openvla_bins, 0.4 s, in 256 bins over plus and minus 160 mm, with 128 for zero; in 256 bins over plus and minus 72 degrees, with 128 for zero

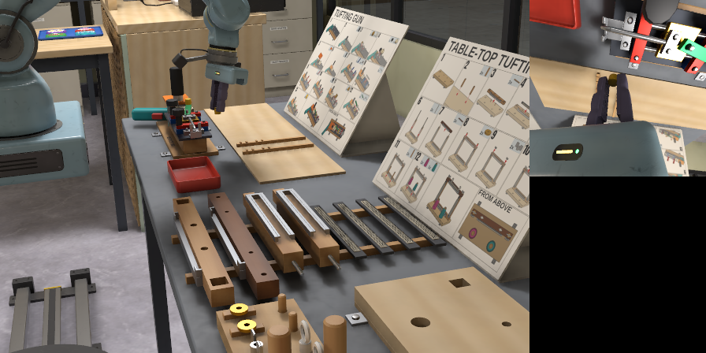R -104 -154 1526, -13 97 21, -60 -25 76, 12. Base. Camera 1218, -4 -94 -33

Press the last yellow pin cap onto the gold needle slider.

88 113 161 128 116 124 27 128 128 128
